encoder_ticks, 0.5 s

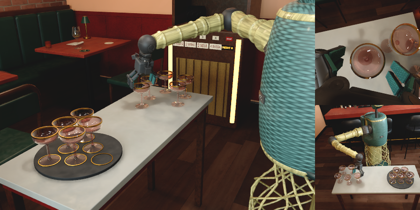R joints 115 79 57 114 70 81 94, 650 -564 126, 19 -29 -94, -84 -54 0, 112. Torso joints 601. Base. Camera 464 916 621, 7 -92 -38, -100 -6 -2
3357,2952,2694,3348,2847,2972,3117,112,601,0,0,2048

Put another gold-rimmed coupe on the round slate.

3349,2951,2687,3342,2841,2955,3113,99,601,0,0,2048
